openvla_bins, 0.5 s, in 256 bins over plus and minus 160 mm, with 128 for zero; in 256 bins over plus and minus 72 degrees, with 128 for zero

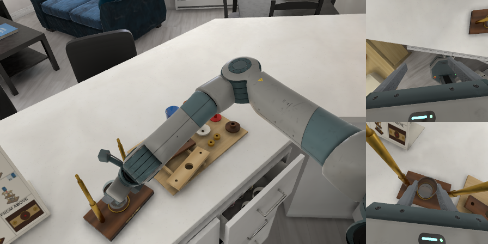R -213 210 856, -46 43 78, 44 -65 62, 57. L -334 354 465, 7 71 70, 54 -62 58, 128. Base. Camera 829, -7 -71 -70

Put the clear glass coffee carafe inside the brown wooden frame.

129 135 134 128 128 128 106 128 128 128 128 128 128 255 128 128 128
